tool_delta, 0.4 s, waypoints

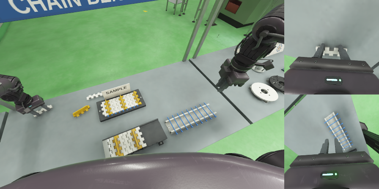R 367 417 327, 1 100 0, -9 0 -100, 19. L -628 651 312, 0 100 0, -77 0 -64, 48. Base. Camera 665, 0 83 56, 100 0 0

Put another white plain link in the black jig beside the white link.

R500500500500500500500 L501499499500500500486 B500500500
